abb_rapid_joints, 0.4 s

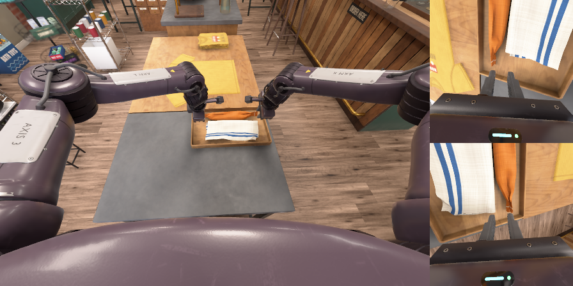R joints 98 34 -122 80 -46 -6 44, 650 -212 89, 40 3 -91, 91 5 41, 24. L joints 90 16 -108 73 -61 -16 60, 634 68 92, 41 2 -91, -91 -6 -41, 24. Torso joints 748. Base. Head 0 57. Camera 126 -1 645, 54 0 -84, 0 -100 0
T_ROB_R: MoveAbsJ [97.7,34.0,-122.0,79.7,-46.2,-5.6,44.1], vmax, fine, tool0;
T_ROB_R: g_MoveTo 23.7;
T_ROB_L: MoveAbsJ [89.7,16.3,-107.8,73.3,-60.6,-16.2,60.0], vmax, fine, tool0;
T_ROB_L: g_MoveTo 23.6;
Set_torso [747.7];
Set_base [0.0,0.0,0.0];
Set_head [0.0,57.2];

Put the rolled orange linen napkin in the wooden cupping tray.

T_ROB_R: MoveAbsJ [104.6,41.8,-121.3,95.8,-57.4,-3.7,49.9], vmax, fine, tool0;
T_ROB_R: g_MoveTo 51.8;
T_ROB_L: MoveAbsJ [93.0,26.1,-103.7,92.1,-71.9,-12.9,68.7], vmax, fine, tool0;
T_ROB_L: g_MoveTo 51.2;
Set_base [-0.1,-0.1,0.0];
